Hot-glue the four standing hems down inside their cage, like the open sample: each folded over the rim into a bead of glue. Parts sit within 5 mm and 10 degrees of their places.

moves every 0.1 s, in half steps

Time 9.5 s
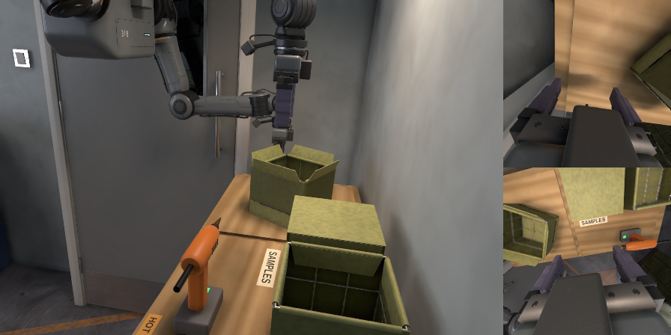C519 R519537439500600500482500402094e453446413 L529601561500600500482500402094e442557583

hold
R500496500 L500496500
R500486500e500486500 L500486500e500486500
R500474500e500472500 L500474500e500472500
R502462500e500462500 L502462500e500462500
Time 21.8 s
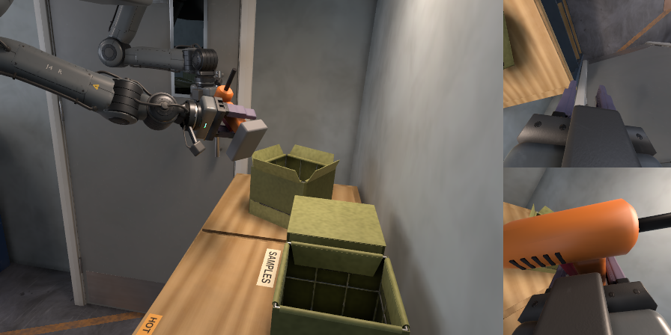C519 R501546471589516542534414461053e374502415 L462570563500600500420500560040e380514588

R508480586483476479500
R508480586484476477500
R508480586484476477500
R508478584485476479500
R506480584485476479500
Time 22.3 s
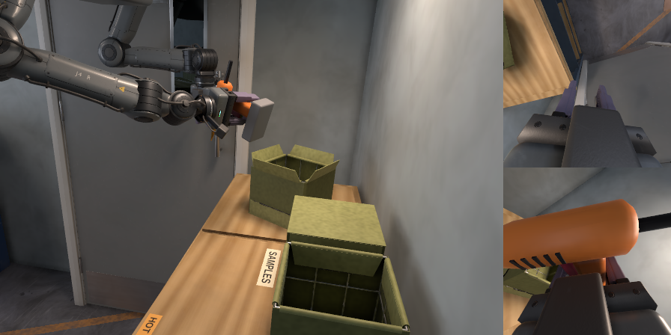C519 R504540495580506560521404482053e384507419 L462570563500600500420500560040e380514588

R506482584487478479500
R506482586487478479500
R505480582485476479500
R505482574485478479500
R504486554489484485500
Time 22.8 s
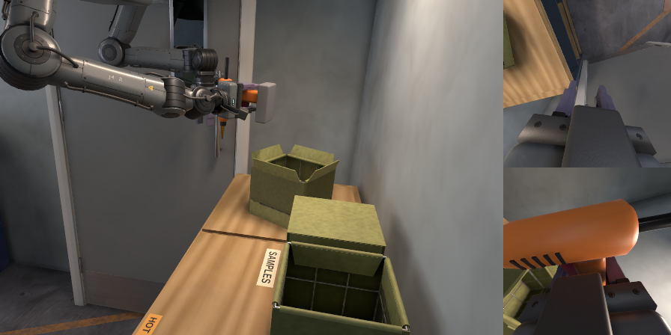C519 R505536517566500575502400498053e398511424 L462570563500600500420500560040e380514588

R502492536493490492500
R501496516
hold
R500498500500500500500
hold
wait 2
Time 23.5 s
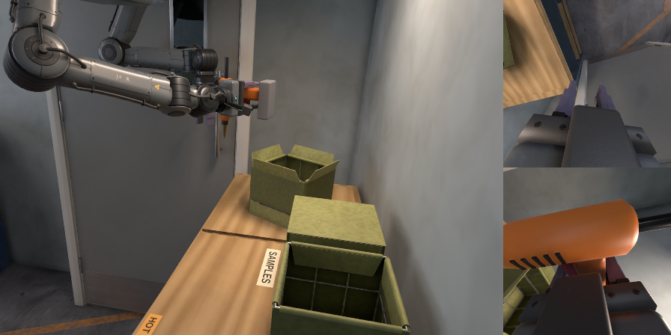C519 R505535520564500577500400500053e401511425 L462570563500600500420500560040e380514587

B504499499
B516496496
B531492493
B543489491
B548488490
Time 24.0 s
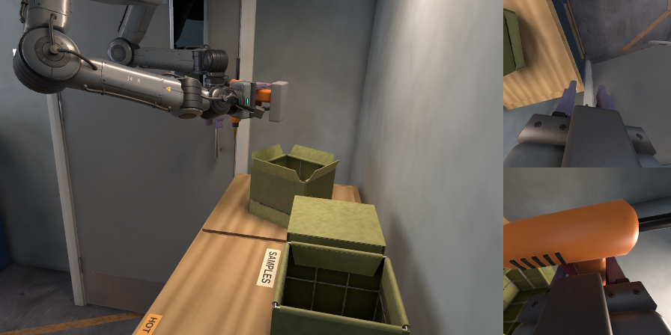C519 R516535513566500575500400500053e410511420 L474570557500600500421500562040e392514583

B545489490
B536491491
B521495495
hold
hold
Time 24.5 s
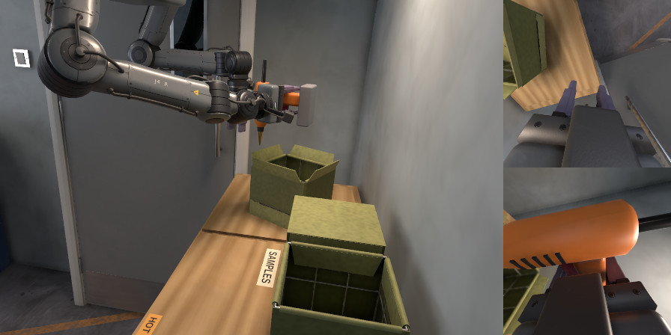C519 R532535503567500574500400500053e423511412 L490569547500600500423500564040e409514576

hold
hold
hold
hold
R498506502
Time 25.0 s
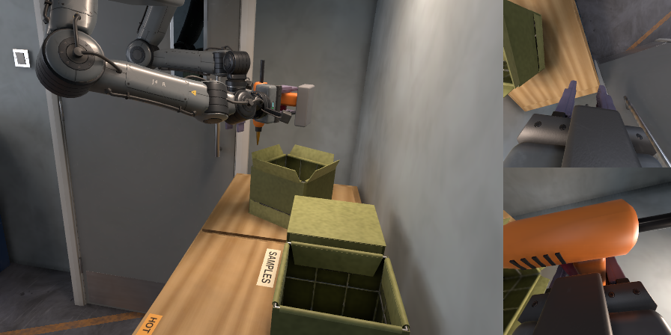C519 R530535504567500574500400500053e422511413 L489570548500600500423500564040e408514576

R496516504
R493528509
R491538511
R491532509
R494520504500500500490
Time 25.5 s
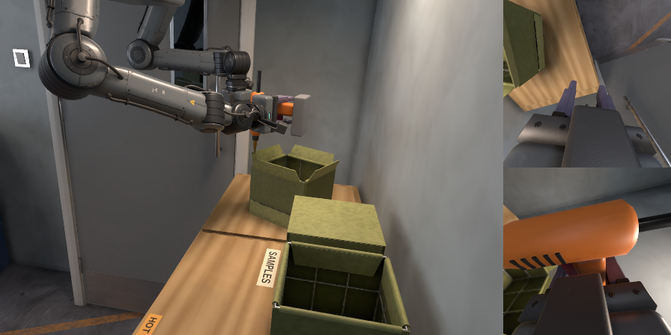C519 R529543506567500574500400500053e422513416 L489570548500600500423500564040e408514576

R500508506
R507502510
R515500517
R522498525
R524496530
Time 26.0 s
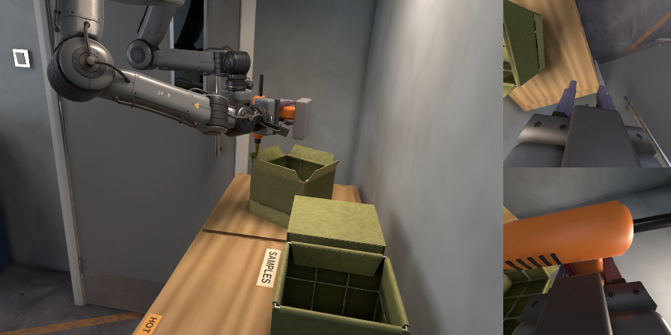C519 R531544510567500574500400500047e425515419 L489570548500600500423500564040e408514576

R526498530
R524500528
R524498528498500500500
R524498528
R524498530
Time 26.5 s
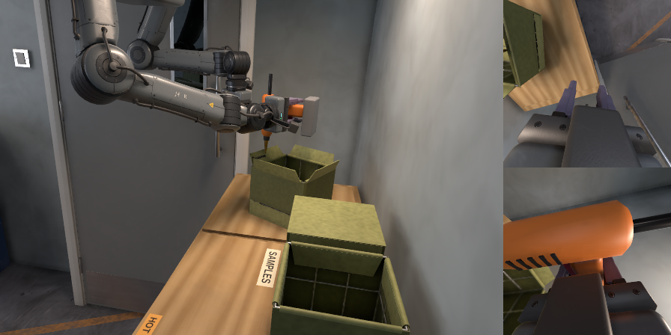C519 R538544518567500574500400500047e432517426 L489570548500600500423500564040e408514576

R524498530
R524498528
R526498528
R526498528
R524498530
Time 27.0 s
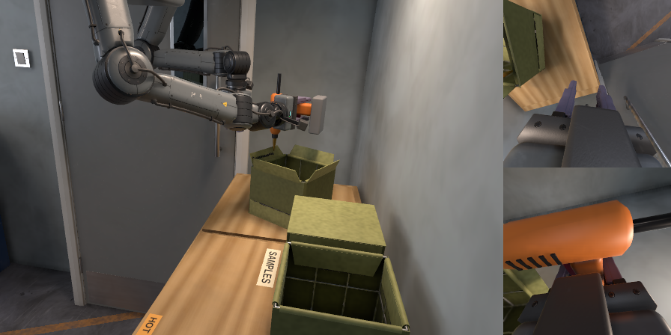C519 R545544526567500574500400500047e439518434 L489570548500600500423500564040e408514576

R522500529500500500510
R517500521500500500506
R511498511
hold
R498500498
